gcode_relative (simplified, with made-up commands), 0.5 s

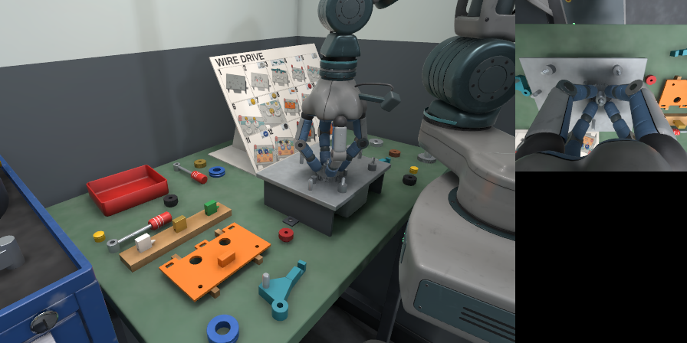R 341 2 102, 0 0 -100, 80 60 0, 25, tips 0 -22 157, 22 0 157, 0 22 157, -22 0 157. Base. Camera 133 524 364, 52 -72 -45, -82 -58 -1

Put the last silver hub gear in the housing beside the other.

G91 G1 X-8.0 Y-23.7 Z37.3 A0.0 B0.0 C0.0 S30.5
M100 (thumb) 0.0 -3.1 0.0
M100 (index) 2.2 0.0 1.0
M100 (middle) 0.0 2.8 0.0
M100 (ring) -2.9 0.0 1.1
